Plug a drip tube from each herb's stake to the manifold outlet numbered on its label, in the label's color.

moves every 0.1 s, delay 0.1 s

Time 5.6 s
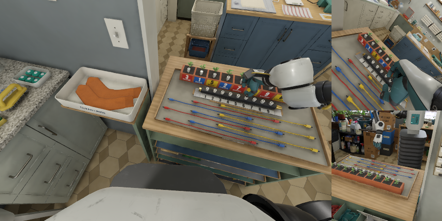C557 R583615351500600500505500600011t517529607i518565608m507544575r490541566l479539560e611515271 E503557

R500498499
R500497501501500499500
R507496503502500497500
R519497505503501496500
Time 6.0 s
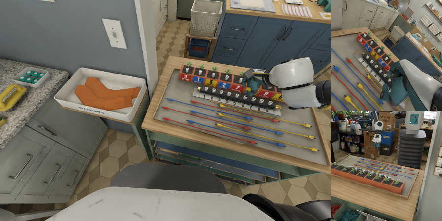C557 R582615351500600500505500600011t517529607i518565608m507544575r490541566l479539560e609515271 E503557

R530498505504501496500
R538499504505501495500
R545500503505502493500
R552502500504503491500
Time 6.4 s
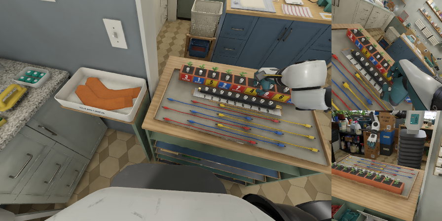C557 R598615354508599507507492599011t517529607i518565608m507544575r490541566l479539560e615521265 E503557

R557504495504504490500
R561508490503505489500
R564512483501505489500
R566517476500506488500
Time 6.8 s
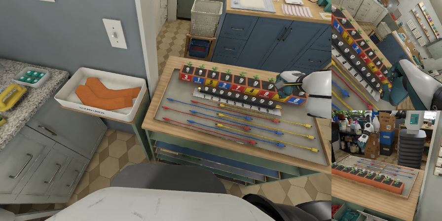C557 R625618351523597511511487598011t517529607i518565608m507544575r490541566l479539560e622533254 E503557

R564521470498506489500
R561525463496507489500
R554528459494507490500
R547531456493506491500
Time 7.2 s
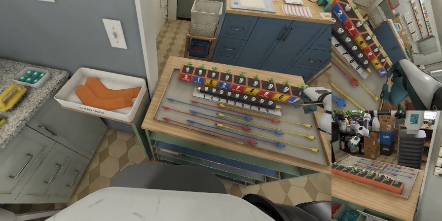C557 R653629337539592504519488597011t517529607i518565608m507544575r490541566l479539560e625549241 E503557

R540531455492505492500
R533530455492505493500e495532477
R525527458492504495500
R518525463492504496500
